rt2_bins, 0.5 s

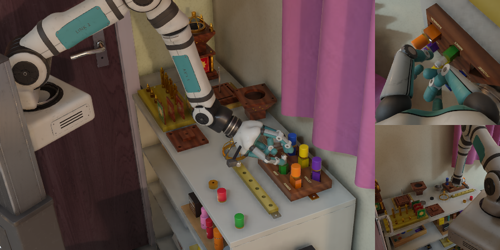R 514 -475 82, 38 -77 -52, 86 50 -12, 29, tips 0 -26 145, -22 7 87, -9 -14 111, -14 21 147, -39 -13 146. Base. Camera -594 -1286 1115, 57 61 -55, 69 -72 -8

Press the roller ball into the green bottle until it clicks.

0 133 131 133 126 135 128 199 128 128 129 128 128 128 128 128 128 127 129 128 128 128 128 128 128 128
